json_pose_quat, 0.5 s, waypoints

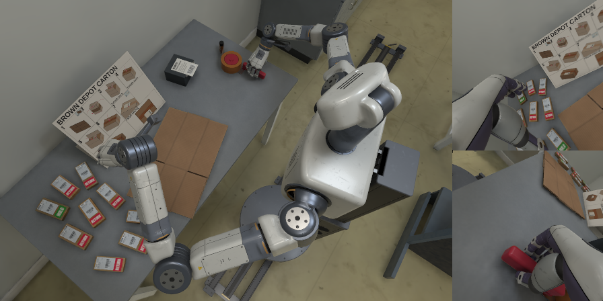R 415 -532 27, 5 -1 -100, 15 99 0, 17, tips 16 27 125, 21 58 125, 4 58 125, -12 57 122, -28 57 109. L 591 238 416, 0 0 -100, -100 0 0, 96, tips 15 12 123, 21 -106 124, 4 -106 125, -13 -107 122, -28 -104 102. Base. Camera 212 418 1227, 13 -37 -92, -92 -40 3
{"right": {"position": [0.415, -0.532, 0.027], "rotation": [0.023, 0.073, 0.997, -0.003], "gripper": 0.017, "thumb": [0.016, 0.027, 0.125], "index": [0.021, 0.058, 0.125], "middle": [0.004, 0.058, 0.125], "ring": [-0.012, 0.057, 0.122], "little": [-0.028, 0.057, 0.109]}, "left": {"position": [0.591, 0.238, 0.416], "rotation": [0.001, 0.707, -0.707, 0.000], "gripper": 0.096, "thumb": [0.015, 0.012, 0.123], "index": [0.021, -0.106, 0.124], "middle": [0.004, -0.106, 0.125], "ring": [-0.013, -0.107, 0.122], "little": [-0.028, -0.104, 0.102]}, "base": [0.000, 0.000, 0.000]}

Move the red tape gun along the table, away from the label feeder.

{"right": {"position": [0.222, -0.449, 0.030], "rotation": [0.025, 0.266, 0.964, -0.007], "gripper": 0.002, "thumb": [0.016, 0.048, 0.118], "index": [0.020, 0.048, 0.121], "middle": [0.005, 0.053, 0.123], "ring": [-0.013, 0.053, 0.121], "little": [-0.028, 0.057, 0.108]}, "left": {"position": [0.591, 0.239, 0.416]}}
